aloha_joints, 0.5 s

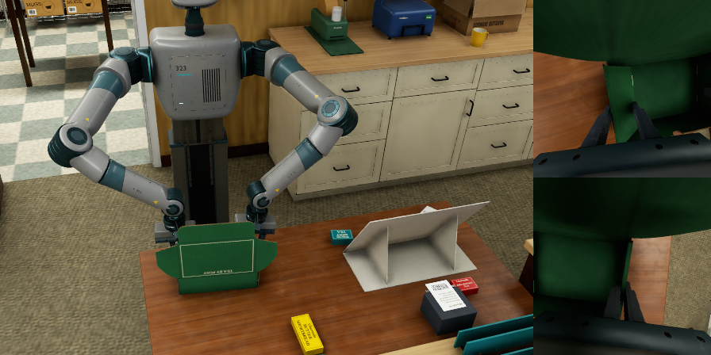R joints 85 25 -126 104 73 -55 90, 520 -128 44, 1 0 -100, -5 -100 0, 8. L joints 89 23 -132 103 79 -42 81, 531 107 52, -1 -12 -99, -5 -99 13, 47. Torso joints 826. Base. Camera 1879 -125 1339, -80 17 -58, 19 98 2
[1.561, 0.404, -2.304, 1.797, 1.384, -0.735, 1.407, 0.36, 1.477, 0.432, -2.195, 1.823, 1.266, -0.963, 1.571, 0.06, 0.826, 0.000, 0.000, 0.000]

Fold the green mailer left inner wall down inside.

[1.512, 0.394, -2.237, 1.783, 1.325, -0.915, 1.444, 0.06, 1.475, 0.434, -2.196, 1.823, 1.263, -0.960, 1.570, 0.03, 0.825, 0.000, 0.000, -0.001]
